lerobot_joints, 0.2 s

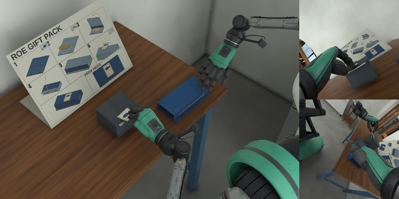R joints 93 40 -106 69 138 -67 -92, 527 -155 869, -1 7 -100, -25 96 7, 29, tips 55 104 74, 26 143 97, 4 153 102, -18 145 97, -40 123 85. L joints 13 50 -40 120 -52 -58 92, 539 227 921, 80 15 -58, -57 -9 -82, 0, tips 15 -41 123, 23 -51 126, 7 -51 125, -10 -40 61, -21 -39 55. Torso joints 260. Base. Camera -135 641 1953, 52 -37 -77, -58 -81 -1
{"right_j1.pos": 92.6, "right_j2.pos": 40.3, "right_j3.pos": -105.8, "right_j4.pos": 68.9, "right_j5.pos": 137.6, "right_j6.pos": -67.4, "right_j7.pos": -92.2, "right_grip.pos": 31, "right_thumb_x.pos": 55.2, "right_thumb_y.pos": 103.7, "right_thumb_z.pos": 74.2, "right_index_x.pos": 26.3, "right_index_y.pos": 143.1, "right_index_z.pos": 97.2, "right_middle_x.pos": 4.3, "right_middle_y.pos": 153.2, "right_middle_z.pos": 102.0, "right_ring_x.pos": -17.6, "right_ring_y.pos": 145.4, "right_ring_z.pos": 96.8, "right_little_x.pos": -39.5, "right_little_y.pos": 122.5, "right_little_z.pos": 85.0, "left_j1.pos": 13.0, "left_j2.pos": 50.1, "left_j3.pos": -40.5, "left_j4.pos": 120.1, "left_j5.pos": -52.0, "left_j6.pos": -58.4, "left_j7.pos": 92.4, "left_grip.pos": 0, "left_thumb_x.pos": 14.6, "left_thumb_y.pos": -40.9, "left_thumb_z.pos": 123.2, "left_index_x.pos": 23.4, "left_index_y.pos": -51.3, "left_index_z.pos": 125.6, "left_middle_x.pos": 6.6, "left_middle_y.pos": -51.1, "left_middle_z.pos": 124.6, "left_ring_x.pos": -9.8, "left_ring_y.pos": -39.8, "left_ring_z.pos": 60.7, "left_little_x.pos": -20.8, "left_little_y.pos": -39.5, "left_little_z.pos": 54.9, "t1.pos": 259.6, "forward.pos": 0.0, "left.pos": 0.0, "turn_left.pos": 0.0}

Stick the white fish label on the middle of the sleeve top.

{"right_j1.pos": 92.5, "right_j2.pos": 40.2, "right_j3.pos": -105.8, "right_j4.pos": 68.7, "right_j5.pos": 137.6, "right_j6.pos": -67.5, "right_j7.pos": -92.3, "right_grip.pos": 31, "right_thumb_x.pos": 55.3, "right_thumb_y.pos": 103.7, "right_thumb_z.pos": 74.2, "right_index_x.pos": 26.2, "right_index_y.pos": 143.3, "right_index_z.pos": 97.0, "right_middle_x.pos": 4.4, "right_middle_y.pos": 153.3, "right_middle_z.pos": 101.9, "right_ring_x.pos": -17.5, "right_ring_y.pos": 144.6, "right_ring_z.pos": 96.7, "right_little_x.pos": -39.5, "right_little_y.pos": 122.6, "right_little_z.pos": 85.0, "left_j1.pos": 14.8, "left_j2.pos": 51.5, "left_j3.pos": -40.4, "left_j4.pos": 123.6, "left_j5.pos": -48.1, "left_j6.pos": -60.5, "left_j7.pos": 89.1, "left_grip.pos": 1, "left_thumb_x.pos": 16.1, "left_thumb_y.pos": -51.2, "left_thumb_z.pos": 119.4, "left_index_x.pos": 21.4, "left_index_y.pos": -43.7, "left_index_z.pos": 122.6, "left_middle_x.pos": 5.4, "left_middle_y.pos": -45.6, "left_middle_z.pos": 121.1, "left_ring_x.pos": -9.9, "left_ring_y.pos": -39.9, "left_ring_z.pos": 59.2, "left_little_x.pos": -20.8, "left_little_y.pos": -39.5, "left_little_z.pos": 54.3, "t1.pos": 259.8, "forward.pos": -0.1, "left.pos": 0.0, "turn_left.pos": 0.0}
